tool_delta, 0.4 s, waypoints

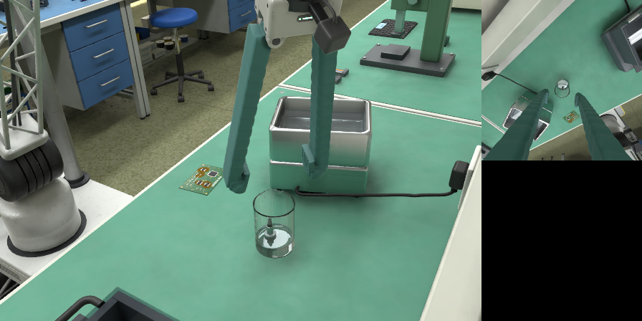R 30 391 574, -7 94 32, -97 0 -23, 96. Camera 566, -3 55 84, 100 6 0

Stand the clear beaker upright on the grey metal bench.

R495500474500499500500
